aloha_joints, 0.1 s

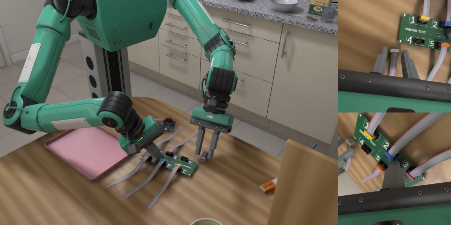R joints 31 43 -22 100 -109 87 50, 608 -292 869, 21 46 -86, -33 -80 -51, 0. L joints 60 -8 -55 59 -127 74 -19, 694 -195 876, 18 -46 -87, -94 -35 -1, 27. Torso joints 618. Camera 1171 -743 1502, -62 55 -56, 67 74 -2
[1.052, -0.137, -0.962, 1.023, -2.224, 1.292, -0.324, 0.24, 0.535, 0.757, -0.391, 1.742, -1.894, 1.511, 0.881, 0.00, 0.618]

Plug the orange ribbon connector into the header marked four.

[1.066, -0.142, -0.962, 1.044, -2.222, 1.315, -0.297, 0.24, 0.529, 0.751, -0.405, 1.726, -1.908, 1.508, 0.875, 0.00, 0.617]
